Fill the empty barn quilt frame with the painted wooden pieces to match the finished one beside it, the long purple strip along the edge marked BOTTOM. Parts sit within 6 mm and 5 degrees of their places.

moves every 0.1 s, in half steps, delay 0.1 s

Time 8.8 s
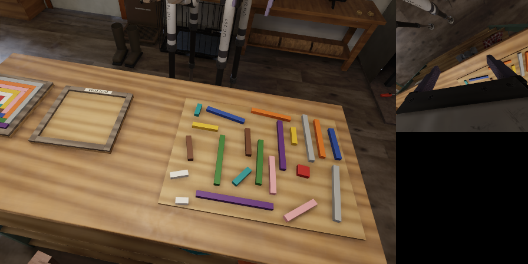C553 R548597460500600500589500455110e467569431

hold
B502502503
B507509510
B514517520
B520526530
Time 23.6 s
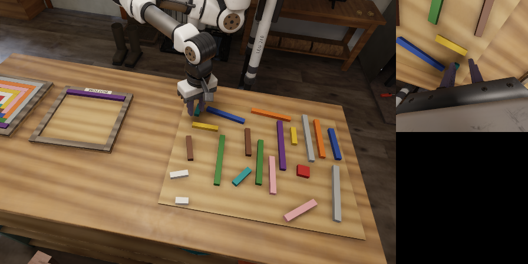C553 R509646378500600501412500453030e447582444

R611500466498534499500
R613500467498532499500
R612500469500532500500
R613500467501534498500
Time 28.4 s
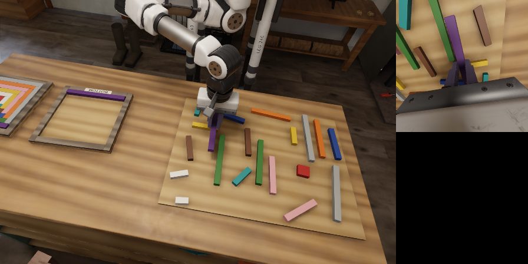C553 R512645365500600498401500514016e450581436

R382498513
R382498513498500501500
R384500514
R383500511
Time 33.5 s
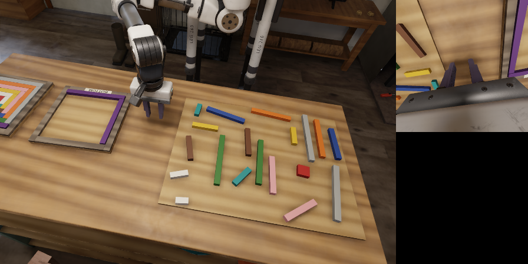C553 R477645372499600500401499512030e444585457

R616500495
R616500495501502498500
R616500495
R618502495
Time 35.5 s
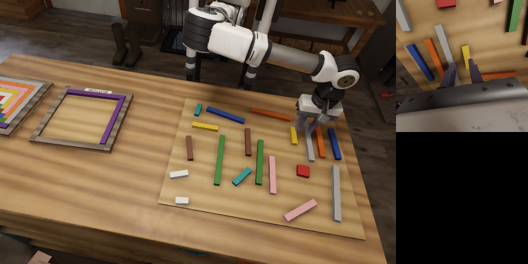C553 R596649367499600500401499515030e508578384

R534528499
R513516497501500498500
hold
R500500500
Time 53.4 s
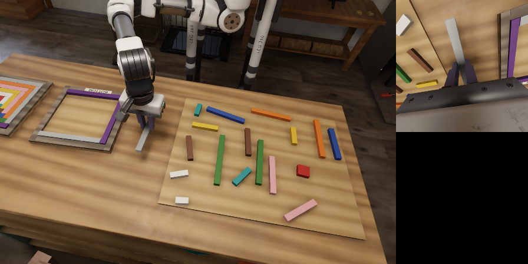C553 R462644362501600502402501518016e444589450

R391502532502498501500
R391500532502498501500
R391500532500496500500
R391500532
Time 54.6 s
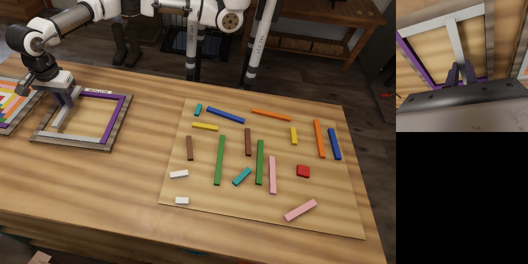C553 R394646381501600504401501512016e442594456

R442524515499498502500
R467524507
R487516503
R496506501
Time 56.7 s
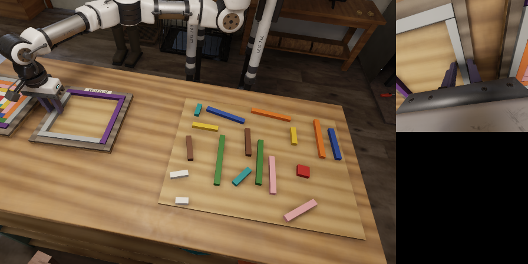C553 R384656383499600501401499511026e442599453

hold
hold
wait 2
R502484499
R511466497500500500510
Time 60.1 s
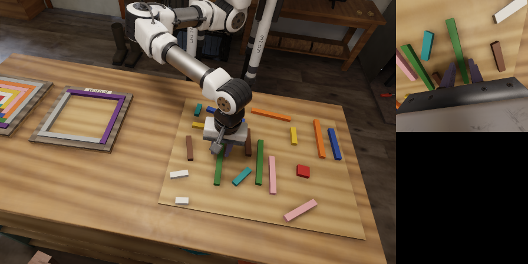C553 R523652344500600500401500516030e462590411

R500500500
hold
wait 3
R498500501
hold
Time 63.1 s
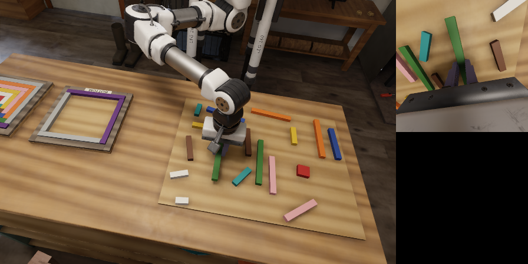C553 R519650346500600500402500522016e459589415

R415472543500534500500
R408484547502536501500
R408488549500536500500
R406492549499536502500
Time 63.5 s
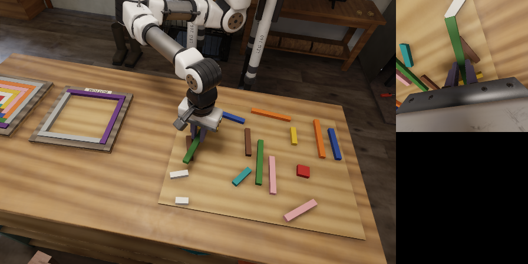C553 R501645355500600499411501546016e450586432

R406496549499538502500
R408498547500538500500
R408500547500536500500
R406500547500536500500
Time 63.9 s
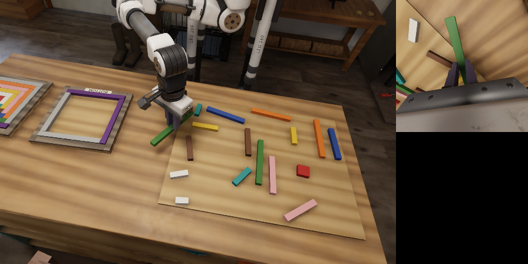C553 R481645365499600498426501568016e445585450

R406500549499536502500
R406498549499536502500
R408498547501538502500
R408500547502538501500
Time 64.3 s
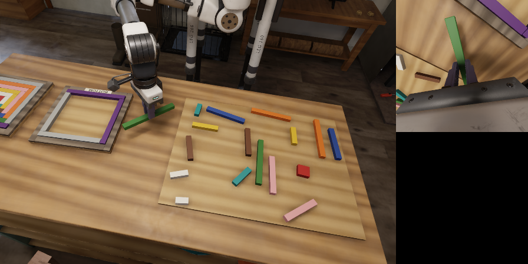C553 R462644375498600498447500585016e443584465

R408500547500536500500
R406500549499536502500e502508554
R406500549499538502500
R406500547499538502500
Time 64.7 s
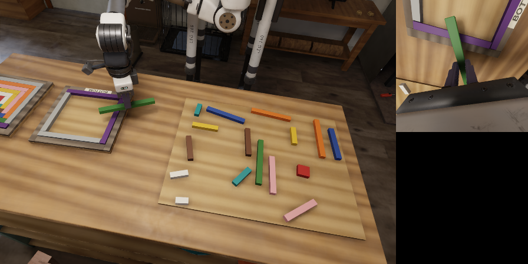C553 R442644385497600499472500596016e443585477

R408502547499536502500
R408506547502536501500
R408510547502536501500
R417514544499534502500
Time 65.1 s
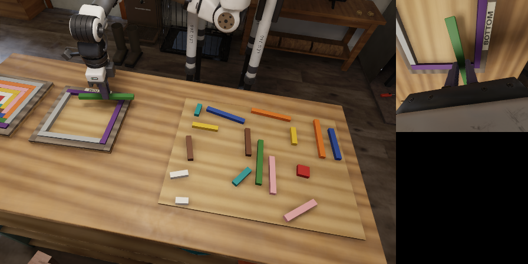C553 R423645395497600500498500600016e444586484

R430516537499528502500
R451522526500516500500
R472522513
R488514505
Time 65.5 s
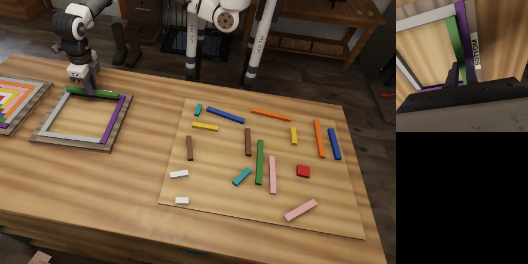C553 R412650401497600500511500599016e444588487

hold
hold
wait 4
R501500498
hold
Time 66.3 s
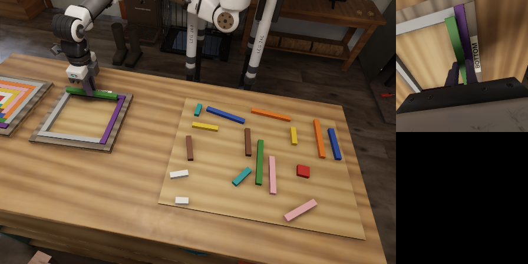C553 R411650401496600500511500599016e444588487

hold
hold
R500506500501500502500
R501512498501502502500
R501514498
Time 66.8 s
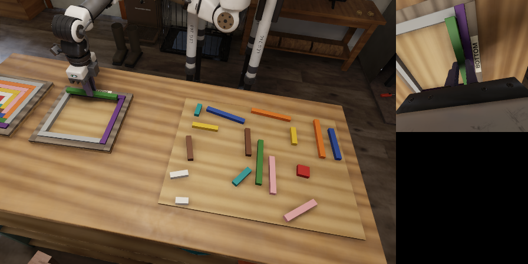C553 R411651401495600501511500599016e444588486

R502510499
R504508499
R504508501
R502510501499500498500
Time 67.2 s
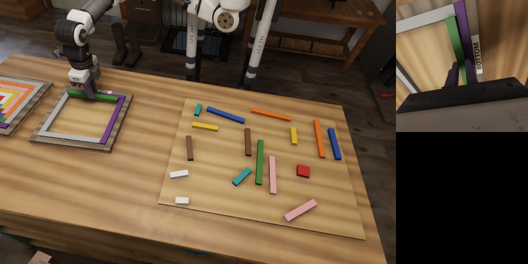C553 R412653401495600501512500599016e444589487

R502512501499500496506
R500510500500500494500
R499508502500500494500
hold
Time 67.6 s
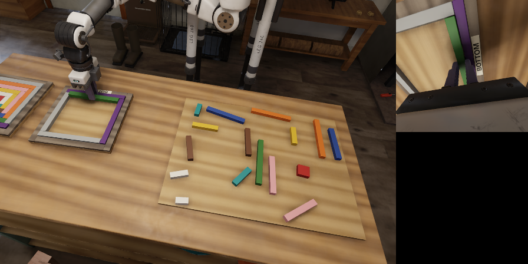C553 R412655401498600500512500599016e444591486

R499502502500500500510
R499500502500500500504
hold
hold
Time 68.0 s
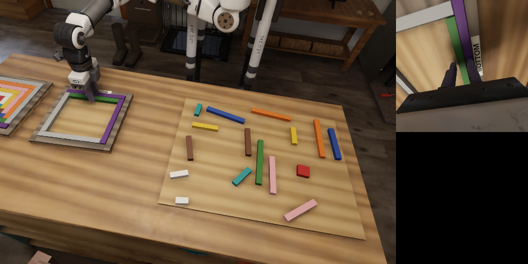C553 R412656401499600500512500599026e444591487

hold
hold
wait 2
R502484499500498500500
R512466495500494500510
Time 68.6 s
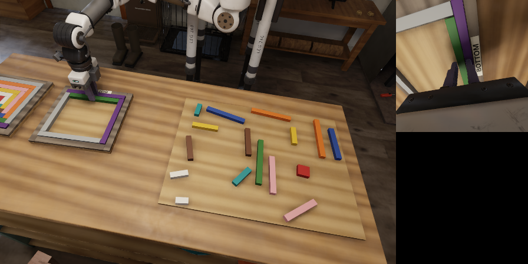C553 R412655401500600500512500599020e444591487

R538456483500486500500
R566458472500478500500
R587468462500472500500
R599478457500470500500
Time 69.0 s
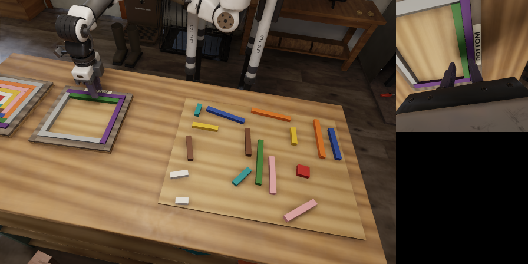C553 R421647397499600500500500600030e444586485

R606488455500468500500e496494470
R608494453500468500500e494498461
R608498455500468500500
R608498455501468498500
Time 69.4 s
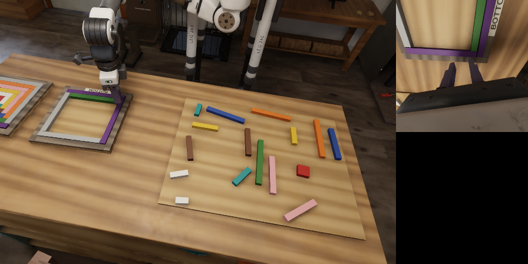C553 R443645388499600500477500597030e444584478

R606500455501468498500
R606502453500468500500
R606502453498468499500
R608500455498468499500
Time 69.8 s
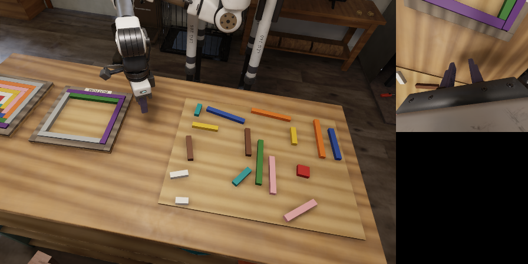C553 R466645378499600500455499589030e443583465

R608500455501468498500
R606502453501468498500e513504408
R606502453500468500500e518506405
R606502455500468500500
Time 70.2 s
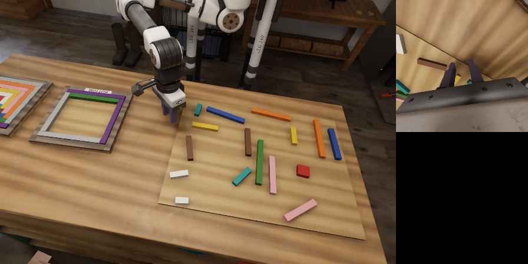C553 R488645369500600500436500577030e446583446

R608500455500468500500
R606502455499468498500
R606502453499468498500
R606502453501470498500
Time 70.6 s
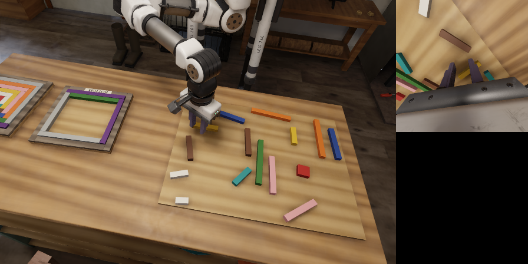C553 R511645359500600500420500560030e453583426

R608502453500468500500
R608504455500468500500
R606508455498468499500e565516416
R603512456498470499500
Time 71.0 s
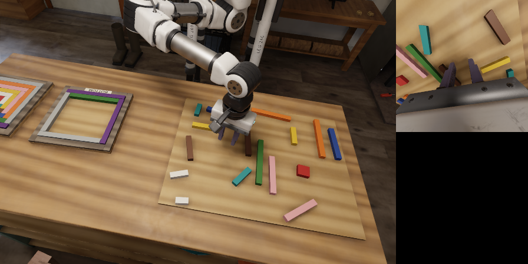C553 R533646350500600501408499540030e467585407

R597520458500472500500
R584524465501474498500
R556528476499484498500
R529528485498494499500
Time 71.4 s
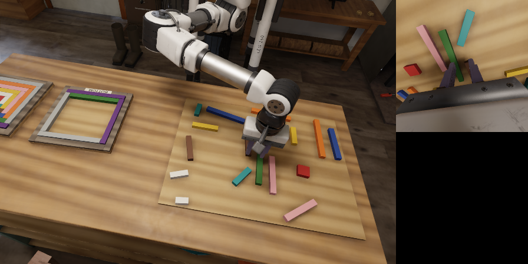C553 R552650342500600501402500521030e480588395

R512518495
hold
hold
hold
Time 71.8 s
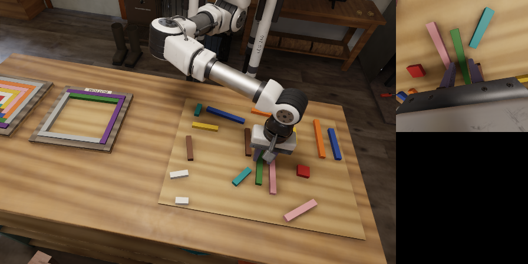C553 R555653341500600500402500520030e481590394

hold
hold
R500506500
R500514500
R500518500
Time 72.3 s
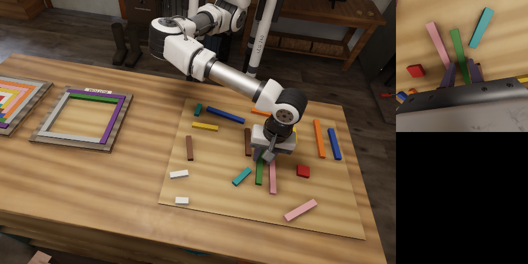C553 R555654341500600500402500520030e481590394

R500516500
R500512500
R500510500
hold
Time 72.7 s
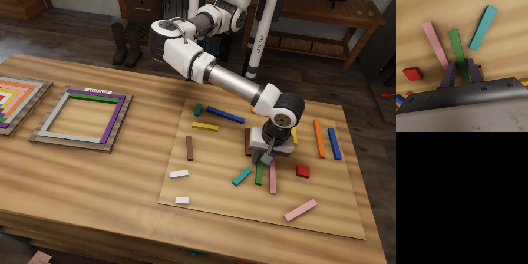C553 R555657341500600500402500520030e481591393

hold
R500500500500502500478
hold
hold
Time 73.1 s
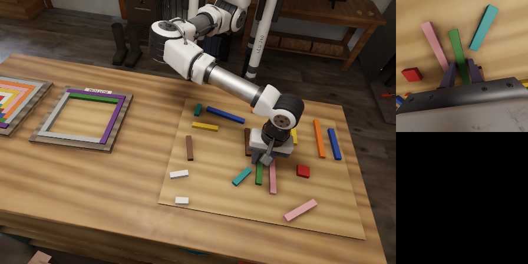C553 R555658341500600500402500521030e481592393

hold
hold
hold
hold
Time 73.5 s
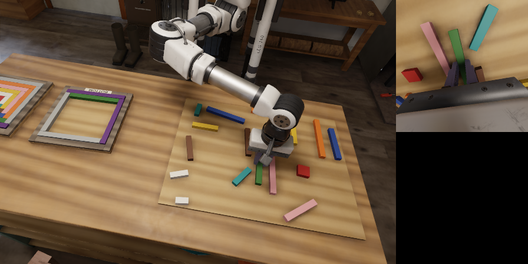C553 R555658341500600500402500521016e481592393

hold
R500482500
R496464501
R469452508500498500500
R438452516
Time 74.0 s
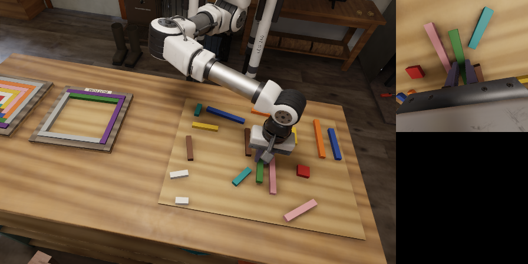C553 R552652341500600500402500520016e479588395

R410460525500498500500
R395472527498498499500
R388484529
R388492531500498500500e433504577
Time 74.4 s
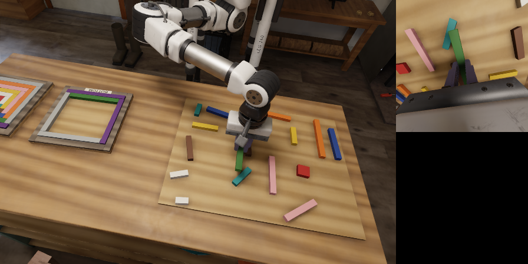C553 R532645346500600499402501519016e465585409

R388496531499496502500e439506579
R388498529e445506580
R386498529499498502500e450506582
R386498529500498500500
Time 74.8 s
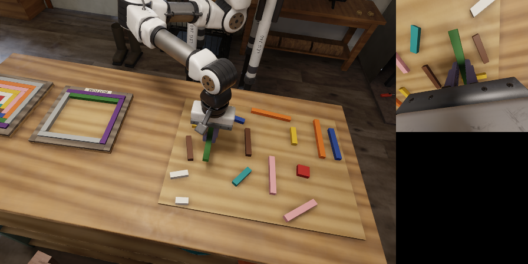C553 R508645353500600498401500517016e453587426

R388498529498498499500
R388498531498498499500
R388500531499498502500
R386500529499498502500
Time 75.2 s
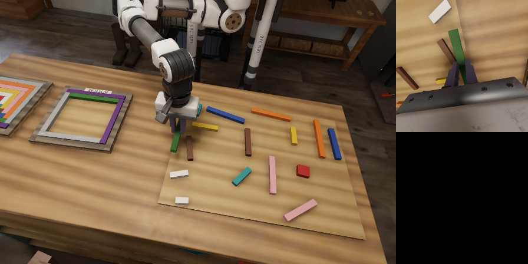C553 R485644359500600497401501515016e445588443

R388500529
R388500531498498499500
R388500531498496499500
R386502531
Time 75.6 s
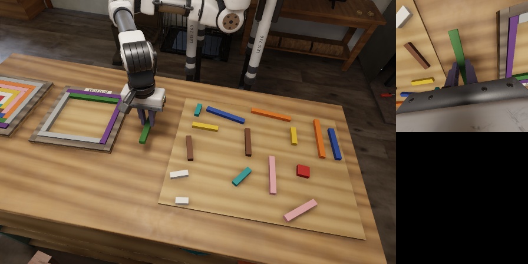C553 R461644365500600496401501513016e442590457

R386504529499498502500
R388508529499498502500
R397514528
R413518524498498501500
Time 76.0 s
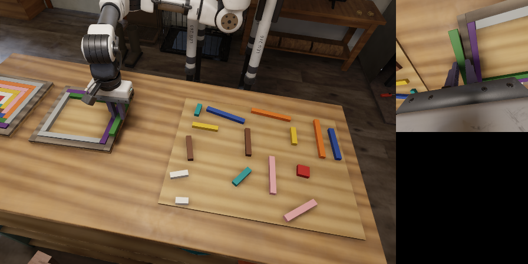C553 R438646371500600496401501512016e441593465

R439522516
R464524509
R484516504
hold
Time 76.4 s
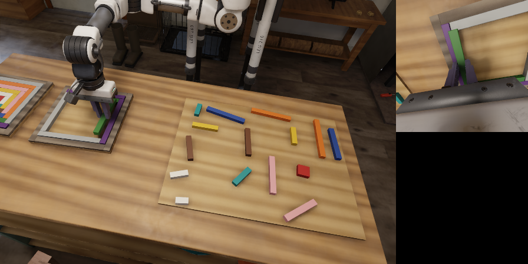C553 R429650374500600495401500511016e441595467

hold
hold
R502506499502500501500
R502510499
R502512501
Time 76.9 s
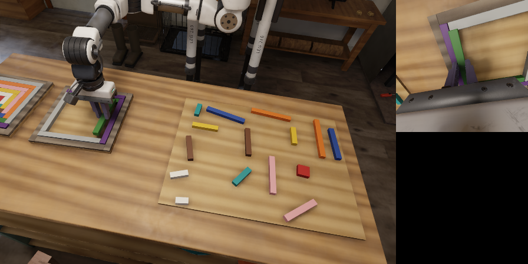C553 R429651374499600496401500511016e441596467

R501510504
R500510506
R500510506
R501510504504500499500
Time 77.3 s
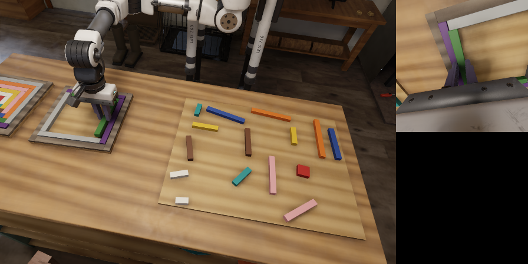C553 R429653375499600496401500511016e441597468

R502510501506500500506
R503508497506500500500
R501506496504500499500
hold
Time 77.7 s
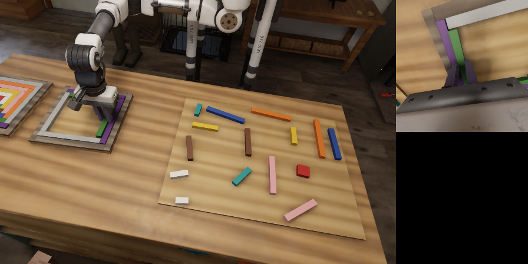C553 R429655375499600500401499511016e441597465

R501502498502500501510
R502500501502500501504
hold
R500500500
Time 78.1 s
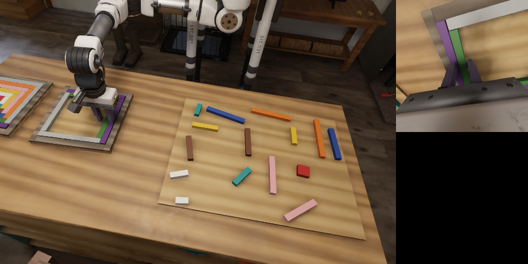C553 R430655374500600501401499511026e441596464

hold
hold
hold
hold
hold
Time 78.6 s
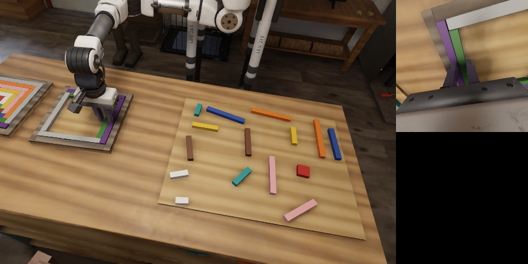C553 R429655374500600501401499511020e441596464

hold
R502484501
R510470501500500500510
R535458499
R565458497e502484501
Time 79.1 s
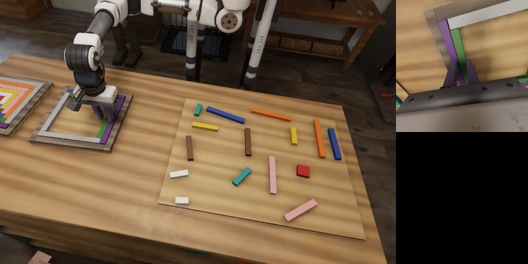C553 R431651374499600501401499511020e441594465

R590466496500502500500
R603478495
R609486495
R611492495
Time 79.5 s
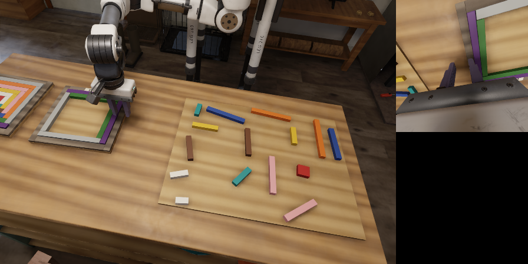C553 R450645374499600501401499512030e442591463

R611496495500502500500
R611500495
R613500496501502498500
R612500494
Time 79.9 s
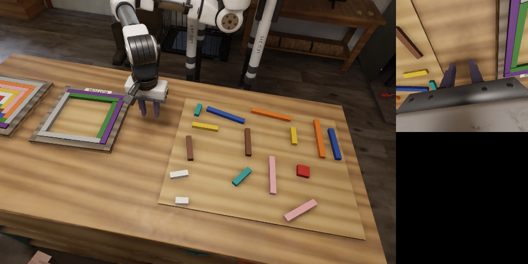C553 R473644373499600501401499513030e443588457

R612500494
R611502495500502500500
R611502495e516494434
R611500495
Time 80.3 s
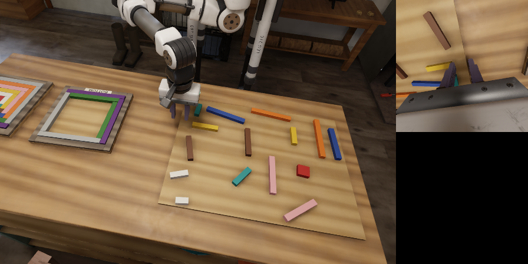C553 R497645372499600501401499515030e446585444

R612500494
R611500495501502498500
R613502496
R611502495
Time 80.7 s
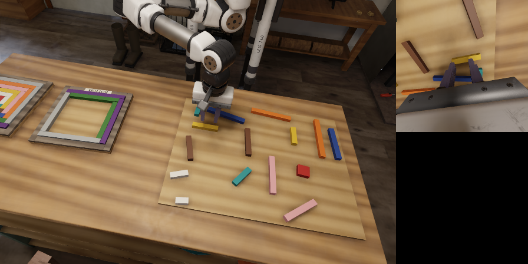C553 R520645371500600501401499516030e453583428

R611500495498502499500
R611500495e558496417
R611502495e567496417
R612502494e574496419
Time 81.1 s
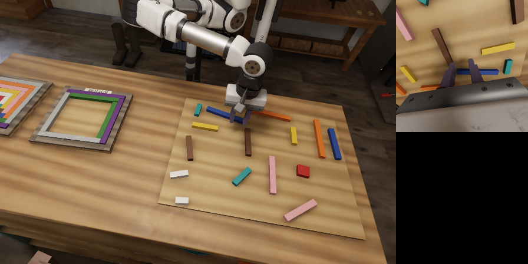C553 R544645370500600500401500517030e465581410

R612500494501502498500
R611500495
R611502495
R611502495500502500500
